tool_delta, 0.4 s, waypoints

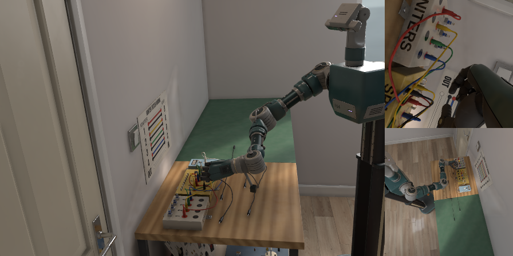R 1 726 1411, -52 36 77, -83 -2 -56, 10, tips 18 29 107, 18 65 108, 6 43 74, -10 40 66, -21 40 59. Base. Camera 851, -3 34 94, 100 8 0

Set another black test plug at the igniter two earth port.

R471500463500500500499t500500500i500500500m500500500r500500499l500499501 B500500500
